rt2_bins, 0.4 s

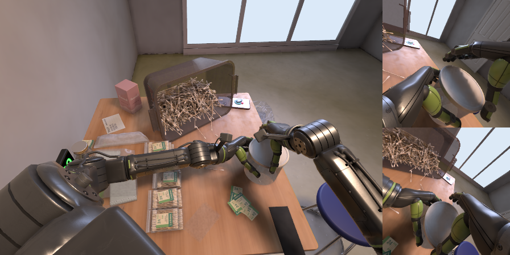R 538 134 109, 3 9 -100, 79 61 8, 96, tips 15 -27 114, 21 121 115, 4 121 117, -13 121 113, -28 115 94. L 537 143 60, 34 -83 -43, -92 -38 0, 96, tips 15 21 118, 21 -104 125, 4 -100 126, -12 -98 121, -28 -98 106. Camera 84 55 602, 54 46 -71, 65 -76 0

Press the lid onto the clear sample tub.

0 130 130 128 128 128 128 0 128 128 128 128 128 128 128 128 128 128 128 128 128 128 128 128 128 128 128 128 128 9 127 127 128 128 127 128 128 128 128 128 128 128 128 128 128
